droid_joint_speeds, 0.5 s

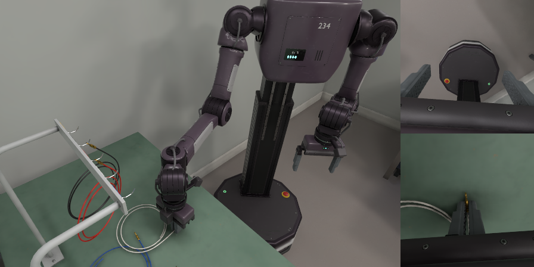R joints 23 9 24 68 -32 -92 44, 539 -395 13, 0 0 -100, 61 79 0, 5. L joints -4 2 -31 119 -1 -115 32, 357 47 119, 0 0 -100, 0 -100 0, 110. Torso joints 793. Camera 1001 -313 741, -79 -3 -61, -5 100 2

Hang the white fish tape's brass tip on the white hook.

[-0.34, -0.11, 0.06, 0.76, 0.10, 0.08, 0.25, 1.00, 0.00, 0.00, 0.00, 0.00, 0.00, 0.00, 0.00, 0.00, 0.000]
